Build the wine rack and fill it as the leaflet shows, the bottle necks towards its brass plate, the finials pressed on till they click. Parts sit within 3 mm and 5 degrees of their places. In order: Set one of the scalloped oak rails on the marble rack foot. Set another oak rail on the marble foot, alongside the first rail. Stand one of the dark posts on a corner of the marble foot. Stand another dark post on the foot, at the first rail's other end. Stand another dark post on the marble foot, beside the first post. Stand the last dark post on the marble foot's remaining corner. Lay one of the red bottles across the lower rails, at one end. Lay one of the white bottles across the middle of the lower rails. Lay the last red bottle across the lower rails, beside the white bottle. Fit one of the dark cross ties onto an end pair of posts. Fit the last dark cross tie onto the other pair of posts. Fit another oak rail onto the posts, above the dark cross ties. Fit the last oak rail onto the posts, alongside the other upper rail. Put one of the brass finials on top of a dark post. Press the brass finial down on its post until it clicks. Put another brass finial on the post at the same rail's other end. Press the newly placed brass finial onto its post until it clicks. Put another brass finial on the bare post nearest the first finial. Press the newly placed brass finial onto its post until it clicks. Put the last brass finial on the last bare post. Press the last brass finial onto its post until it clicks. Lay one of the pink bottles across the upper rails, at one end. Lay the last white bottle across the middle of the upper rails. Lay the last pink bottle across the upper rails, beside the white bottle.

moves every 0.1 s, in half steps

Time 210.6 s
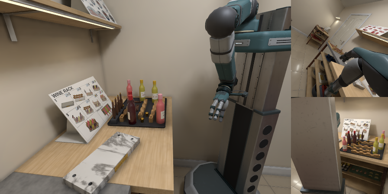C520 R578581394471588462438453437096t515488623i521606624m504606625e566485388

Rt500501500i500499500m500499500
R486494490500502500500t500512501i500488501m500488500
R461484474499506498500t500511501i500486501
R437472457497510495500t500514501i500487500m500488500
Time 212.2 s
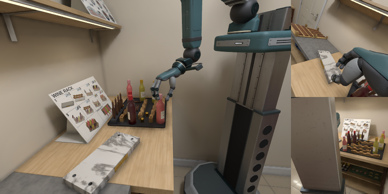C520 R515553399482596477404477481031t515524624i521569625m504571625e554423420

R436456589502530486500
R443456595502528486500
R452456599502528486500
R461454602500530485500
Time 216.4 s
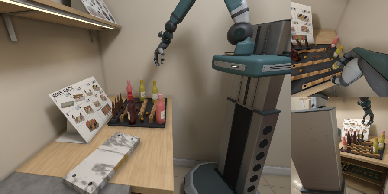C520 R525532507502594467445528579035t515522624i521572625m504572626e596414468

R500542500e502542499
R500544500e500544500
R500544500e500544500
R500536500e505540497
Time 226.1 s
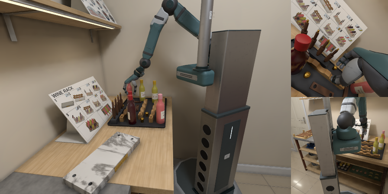C520 R470582499501600500401501516035t515522624i521572625m504572626e537451492

R467574502
R475554502
R487530501500500500500
hold
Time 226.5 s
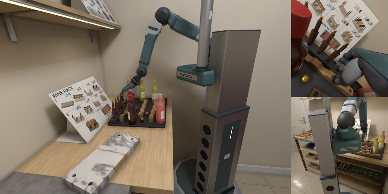C520 R464595499500600500401500515035t515522624i521572625m504572626e529461493

hold
hold
hold
R499520504
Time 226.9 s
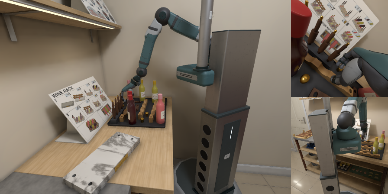C520 R464595499500600500401500515035t515522624i521572625m504572626e529462493

R499540504500502500500
R499554504
R500556502
R502548500
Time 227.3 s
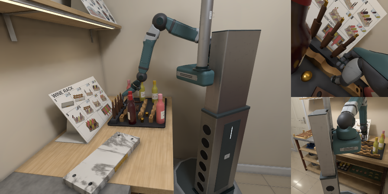C520 R464605500501600500401501515035t515522624i521572625m504572626e524470494

R500532500
R500516500
hold
hold
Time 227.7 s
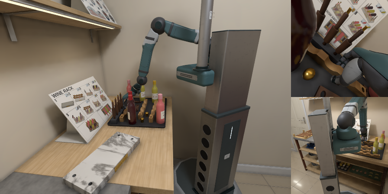C520 R464609500500600500401500515035t515522624i521572625m504572626e523474495

R500500498
Rt500506500i500495500m500493499
Rt500504500i500497500m500498499
Rt501516496i500490498m500494498
Rt503529490i500481494m500491497
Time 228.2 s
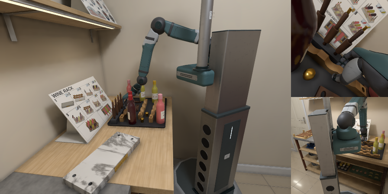C520 R464609500500600500401500515021t516531623i521566625m504567624e523474495

Rt504537484i499476491m500487496
Rt504532485i499477491m500488495
Rt504532485i499476491m501486495
Rt503526489i500479493m501488496
